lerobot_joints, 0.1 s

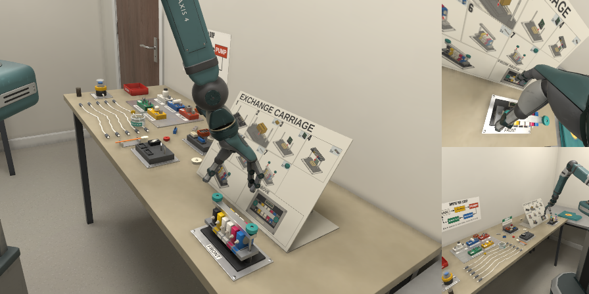R joints 73 53 105 -3 0, 228 -495 121, -7 21 -97, 29 -93 -22, 96, tips 15 -12 123, 24 106 124, 6 106 125. Torso joints 836. Base. Camera -479 -528 541, 90 8 -42, 12 -99 7
{"j1.pos": 72.9, "j2.pos": 53.4, "j3.pos": 105.4, "j4.pos": -2.8, "j5.pos": 0.0, "grip.pos": 100, "thumb_x.pos": 15.0, "thumb_y.pos": -11.9, "thumb_z.pos": 123.0, "index_x.pos": 23.5, "index_y.pos": 105.7, "index_z.pos": 124.2, "middle_x.pos": 6.3, "middle_y.pos": 106.4, "middle_z.pos": 125.1, "t1.pos": 835.6, "forward.pos": 0.0, "left.pos": 0.0, "turn_left.pos": 0.0}

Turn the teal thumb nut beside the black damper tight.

{"j1.pos": 73.0, "j2.pos": 53.0, "j3.pos": 106.5, "j4.pos": -4.7, "j5.pos": -1.7, "grip.pos": 100, "thumb_x.pos": 15.0, "thumb_y.pos": -10.0, "thumb_z.pos": 123.7, "index_x.pos": 23.6, "index_y.pos": 104.2, "index_z.pos": 124.8, "middle_x.pos": 6.4, "middle_y.pos": 105.1, "middle_z.pos": 125.1, "t1.pos": 835.6, "forward.pos": -0.1, "left.pos": 0.0, "turn_left.pos": 0.0}
